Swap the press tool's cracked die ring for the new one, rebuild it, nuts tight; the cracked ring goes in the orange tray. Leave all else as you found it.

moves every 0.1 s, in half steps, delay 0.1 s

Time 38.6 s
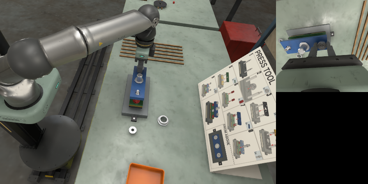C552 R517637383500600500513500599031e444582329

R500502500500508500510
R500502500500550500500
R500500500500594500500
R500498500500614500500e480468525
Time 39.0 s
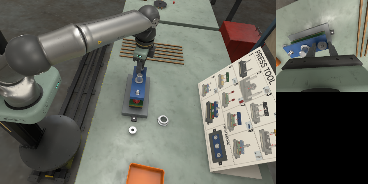C552 R517637382500600500538500592041e443580330

R500500500500618500500
R500500500500618500500
R500498500500618500500e483470531
R500498500500618500500
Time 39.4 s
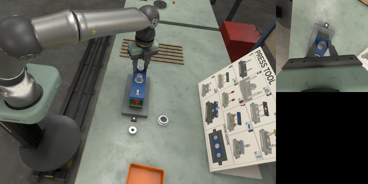C552 R517637382500600500596500528041e439573337

R500500500500616500500
R499500503500616500500e486478531
R500500500500618500500
R501500497500618500500
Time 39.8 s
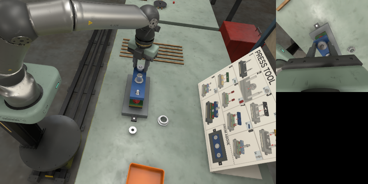C552 R517637383500600500582500442041e436567344

R500498500500616500500
R500500500500618500500e491488528
R500500500500618500500
R500500500500618500500
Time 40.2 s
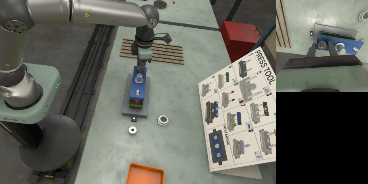C552 R517637382500600500505500400041e433563351

R500500500500616500500
R500500500500618500500e494492522
R500500500500618500500
R500500500500618500500
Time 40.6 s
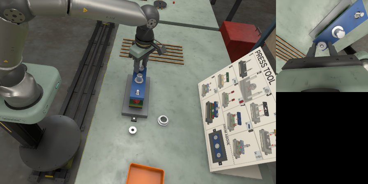C552 R517637383500600500425500434041e432561357

R500500500500618500500
R500500500500616500500
R500500500500616500500e496496516
R500498500500618500500
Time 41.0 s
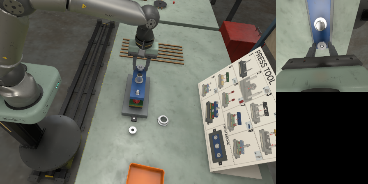C552 R517637383500600500404500528041e431559363

R500500500500602500460
R500500500500518500500
R500500500500428500500
R500500500500388500500
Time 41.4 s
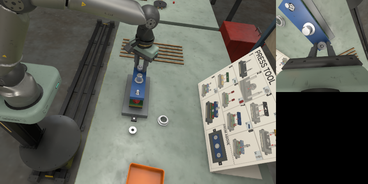C552 R517637382500600500415500552031e430559365

R500500500500382500500e503504473
R500500500502382499500
R500502500502382499500
R500502500500382500500
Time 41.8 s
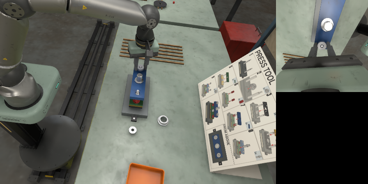C552 R517637382500600500410500455031e432560359

R500502500500384500500e504508472
R500502500500384500500
R499502498500382500500
R499502498500382500500
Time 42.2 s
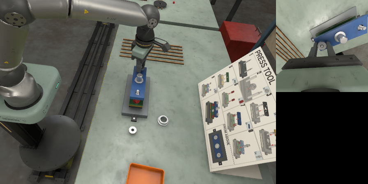C552 R517636383500600500468500405031e433562355

R499502498500382500500e509514467
R499502498500382500500
R499502498500382500500
R499502498500382500500e512518465
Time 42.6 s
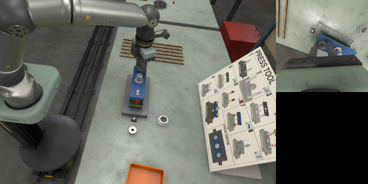C552 R517636383500600500554500416031e434564349

R499502498500384500500
R499502498500382500500
R499502498500382500500e516528463
R499502498500382500500
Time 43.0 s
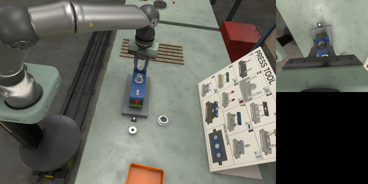C552 R517636383500600500600500501031e438570340

R499502498500382500500
R499502498500382500500e519532466
R499502498500384500500
R499502498500384500500
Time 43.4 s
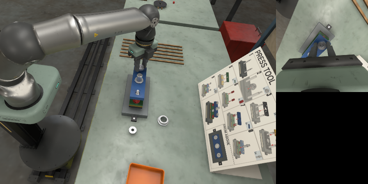C552 R517636383500600500561500579031e441577333

R499502498500390500500e519536473
R500502500500432500500
R500504500500476500500
hold
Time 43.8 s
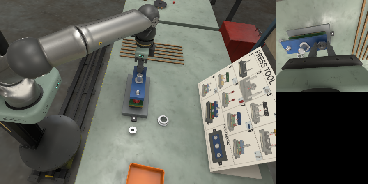C552 R517636383500600500514500599031e444581329

hold
R500502500500550500510
R500502500500600500509
R498500501500618500500e481466527
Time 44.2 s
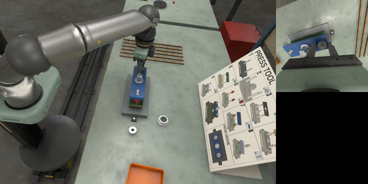C552 R517637382500600500538500593041e443580330

R500500500500618500500
R500498500500618500500
R500498500500618500500e483470531
R500498500500618500500
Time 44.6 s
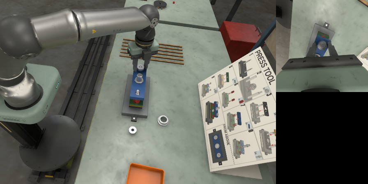C552 R517636383500600500599500517040e438571338

R500500500500618500500
R499500503500618500500e486478531
R502500499500618500500
R502500499500618500500
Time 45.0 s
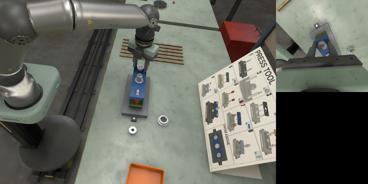C552 R517637383500600500581500442040e436567344

R498498501500616500500
R500500500500616500500e490488527
R500500500500618500500
R499500498500618500500
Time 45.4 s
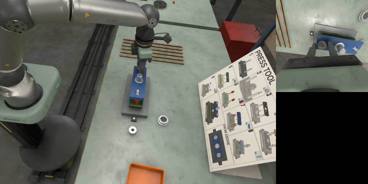C552 R517636382500600500506500400040e433563351

R500500500500618500500
R502500499500618500500
R500500500500616500500e495494519
R498500501500616500500
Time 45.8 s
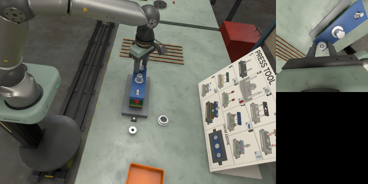C552 R517636382500600500425500434040e432561358

R500500500500618500500
R500500500500618500500
R500500500500618500500
R500500500500618500500e496496516
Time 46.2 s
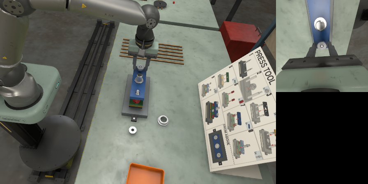C552 R517636382500600500401500517040e431560363

R500500500500602500460
R501500497500518500500
R500500500499428498500
R500500500499388498500
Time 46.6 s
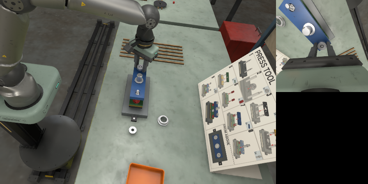C552 R517636382500600500415500552031e430559365

R500500500500382500500e505506474
R500500500500382500500
R498500501500382500500
R498500501500382500500
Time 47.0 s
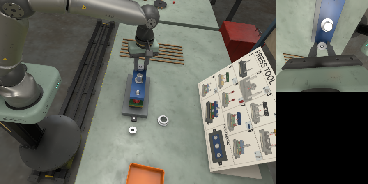C552 R517636382500600500410500456031e431560359

R498500501500382500500
R498500501500382500500e508510470
R498500501500382500500
R497500499500382500500
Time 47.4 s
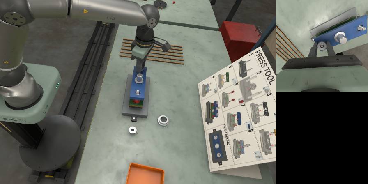C552 R517636382500600500468500405031e432562355

R497500499500382500500
R497500499500382500500e512516465
R497502499498382501500
R497502499498382501500
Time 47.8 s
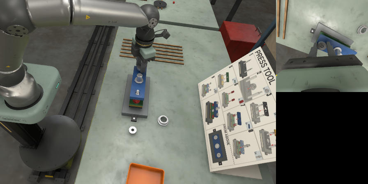C552 R517636383501600500564500423031e435565347

R497502499500384500500
R498502497500382500500e516524463
R498502497498382501500
R499502498500382500500
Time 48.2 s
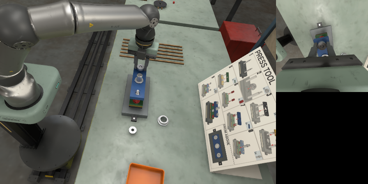C552 R517636383500600501600500490031e437568342

R499502498500382500500e518530464
R499502498500382500500
R501502497500382500500
R501502497499384498500e519536468
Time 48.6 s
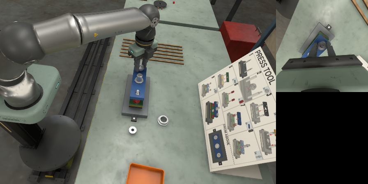C552 R517636383500600500570500572031e440575334

R501502497500392500500
R502502499500432500500
R502502499500476500500
hold
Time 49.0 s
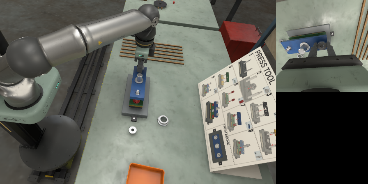C552 R517636383500600500513500599031e444581329

hold
R502502499500550500510
R502502499500600500509e483472519
R500500500500620500500
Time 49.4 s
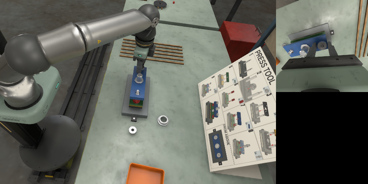C552 R517636382500600500537500593041e443580330

R498500501500620500500
R500498500500618500500e481468532
R502498499500618500500
R500498500500618500500
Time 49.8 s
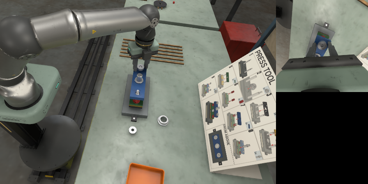C552 R517636382500600500599500516040e438571339

R498500501500616500500e486476531
R500500500500616500500
R500500500500618500500
R501498502500618500500
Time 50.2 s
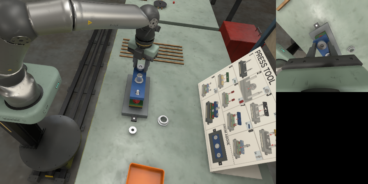C552 R517636382500600500582500442040e436567344

R500500500501618502500e493486527
R500500500500618500500
R500500500500616500500
R500500500500616500500
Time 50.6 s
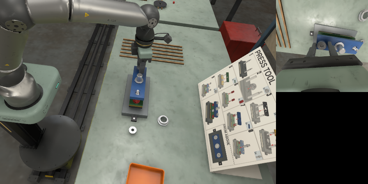C552 R517636382500600500505500400040e433563351

R502500499500618500500e494494522
R500500500500618500500
R499500498500618500500
R498500501500616500500
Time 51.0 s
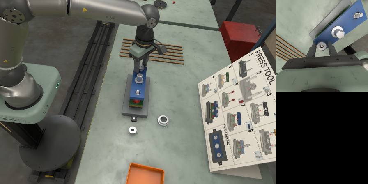C552 R517636382500600500418500443040e431560359

R498500501500616500500
R500500500500618500500
R500500500500618500500e497496515
R500500500500618500500
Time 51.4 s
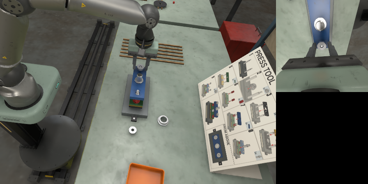C552 R517636382500600500401500517040e430559363

R502500499500602500460
R501498502500518500500
R500500500500428500500
R500500500500388500500
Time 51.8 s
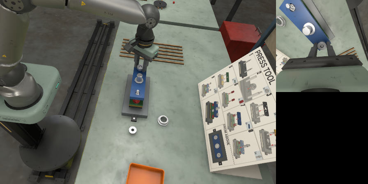C552 R517636382500600500415500552031e430559365

R500500500500382500500e504506475
R500500500502382499500
R500500500500382500500
R500500500500382500500
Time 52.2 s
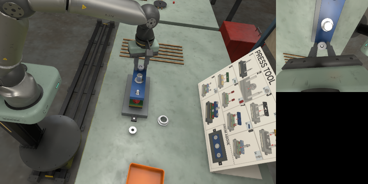C552 R517636382500600500406500466031e431560361

R498500501500382500500e506506471
R498500501500384500500
R498502501500382500500
R497502499500382500500
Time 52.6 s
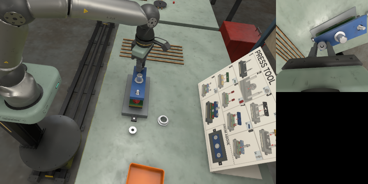C552 R517636383500600500479500402031e432562354

R497502499500382500500e510514469
R497502499500382500500
R497502499500382500500
R497502499498382501500e515520466
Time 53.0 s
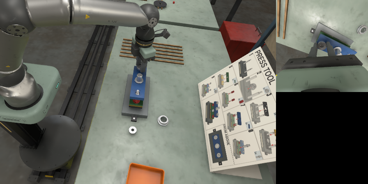C552 R517636383501600500554500416031e434564349

R499502498498382501500
R499502498500382500500
R499502498500382500500
R499502498500382500500e517528465
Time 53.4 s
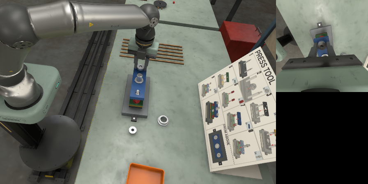C552 R517636383500600500600500490031e437568342

R499502498500384500500
R499502498500384500500
R499502498500382500500e519534466
R499502498500382500500
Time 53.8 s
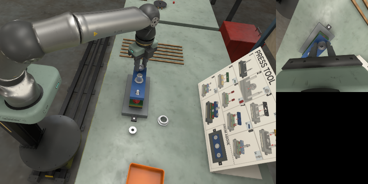C552 R517636383500600500570500572031e440574335

R499502498500390500500
R500502500500432500500
hold
hold
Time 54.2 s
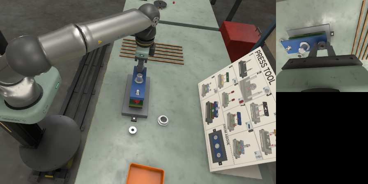C552 R517636383500600500513500599031e444580330

hold
R500502500500550500510e494490506
R500502500500600500500
R500502500500616500500
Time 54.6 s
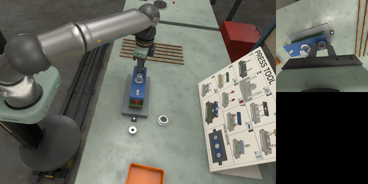C552 R517636382500600500538500592041e443580330

R500498500500618500500e480468530
R502498499500618500500
R502498499500618500500
R498498501500616500500e484472532
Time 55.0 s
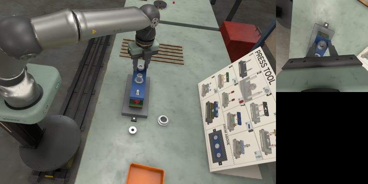C552 R517636382500600500596500528041e439572337

R500500500500616500500
R500500500500618500500
R500500500500618500500e489480532
R500500500500618500500
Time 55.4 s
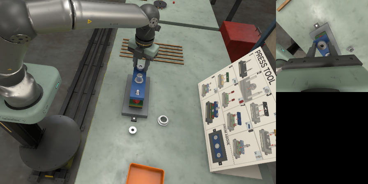C552 R517636383500600500582500442041e435566345

R500500500501618502500
R498498501500616500500
R500500500500616500500e492490526
R500500500500618500500
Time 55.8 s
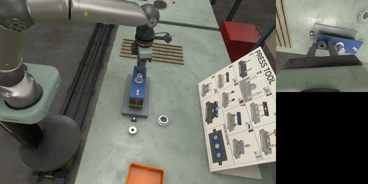C552 R517636382500600500506500400041e433563352

R502500499500618500500
R500498500500616500500
R500500500500618500500
R500500500500618500500e497494518
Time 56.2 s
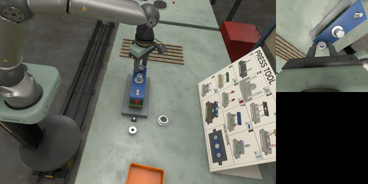C552 R517636382500600500425500433041e431561358

R500500500500616500500
R499502498500618500500
R498500501500618500500
R500498500500618500500
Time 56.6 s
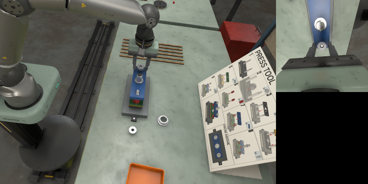C552 R517636383500600500401500517041e431559363

R502500499500602500460
R501500502500518500500e501500497
R500500500500428500500
R500500500502388499500
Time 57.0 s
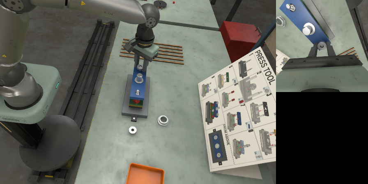C552 R517636382500600500415500552031e430559365

R500500500500382500500
R500500500500382500500
R500500500500382500500e504506472
R498500501500382500500
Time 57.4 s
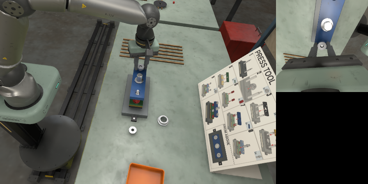C552 R517636382500600500406500466031e431560361

R498500501500382500500
R498500501500382500500
R498500501500382500500e506512471
R497500499500382500500
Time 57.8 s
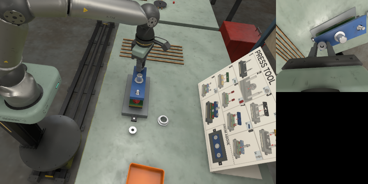C552 R517636383500600500478500402031e432562354

R497500499501382502500
R497500499501382502500
R497500499500382500500e512516465
R497500499500382500500
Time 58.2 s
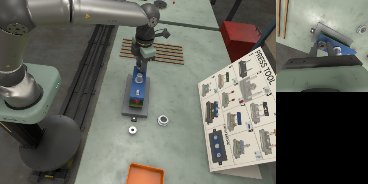C552 R517636383500600500554500416031e434564350

R499500498500382500500
R499500498500384500500
R499500498500384500500e516526463
R499498498500382500500
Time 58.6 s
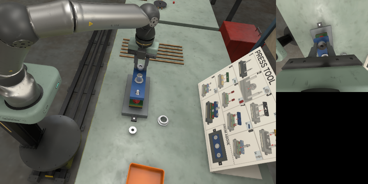C552 R517636383500600500599500490031e436568342

R499496498500382500500
R499494498499382498500e517528469
R499494498500382500500
R500496500500384500500
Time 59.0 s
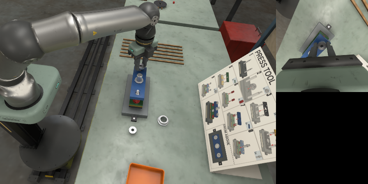C552 R517634383500600500569500572031e440574335

R500500500500392500500e520534475
R500500500500432500500
R500500500500476500500
hold
